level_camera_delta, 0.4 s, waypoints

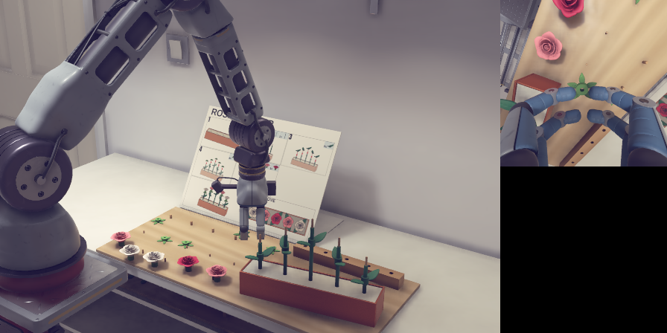R 4 710 1362, 1 100 0, 2 0 100, 16, tips 19 -18 131, 18 15 131, -18 12 130, -18 -12 130. Base. Camera 802, 0 37 93, 100 0 0

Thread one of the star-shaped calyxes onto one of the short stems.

R567436449499494500485t500503499i500496499m500498499r500501499 B500500500
